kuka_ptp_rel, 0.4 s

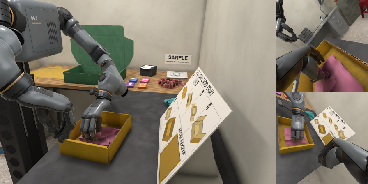R joints 99 126 -122 123 114 -34 -36, 421 -444 181, 0 1 -100, 84 54 0, 0, tips 17 42 123, 24 53 124, 6 50 125, -13 51 121. L joints 48 8 -67 63 -91 42 110, 421 -240 39, 11 -23 -97, 29 94 -20, 37, tips 17 -20 124, 26 -73 125, 6 -73 125, -15 -73 121. Torso joints 704. Base. Camera 680 -813 444, -14 92 -35, 99 16 1

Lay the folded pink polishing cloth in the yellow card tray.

L: PTP_REL {A1 -3.17, A2 -0.58, A3 3.63, A4 -2.74, A5 5.46, A6 0.51, A7 -12.86}
L: GRIP(37.2)
